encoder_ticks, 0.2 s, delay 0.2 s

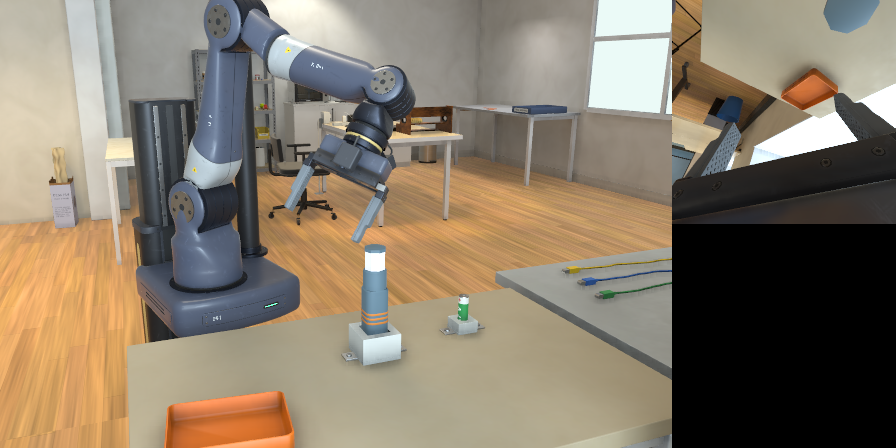R joints -23 24 82 -32 89 82, 461 43 249, 0 -57 -82, 81 48 -33, 110. Torso joints 502. Camera 1214 -432 480, -81 53 -26, 55 83 -1
1789,2316,2981,1690,3063,2977,110,502

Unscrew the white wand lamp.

1816,2317,2927,1905,3010,3432,110,502
